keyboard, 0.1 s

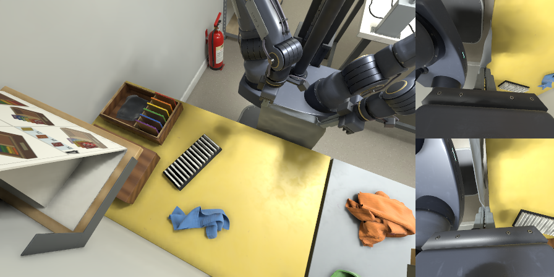R 194 619 430, 0 100 0, -42 0 -91, 2. L 390 620 336, -39 90 18, -43 0 -90, 2. Base. Camera 801, -4 91 42, 100 4 0

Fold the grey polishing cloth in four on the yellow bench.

R> x2 L> z2
